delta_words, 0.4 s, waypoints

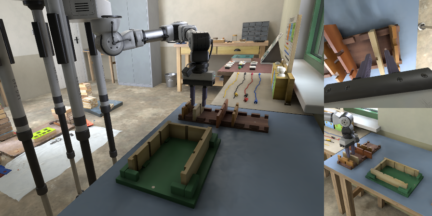R 130 258 739, 0 100 -1, -90 0 44, 32. Base. Camera 320, -2 35 94, 100 4 0

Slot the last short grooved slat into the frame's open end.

R right 1 down 28 near 1 tipaway 0 B500500500
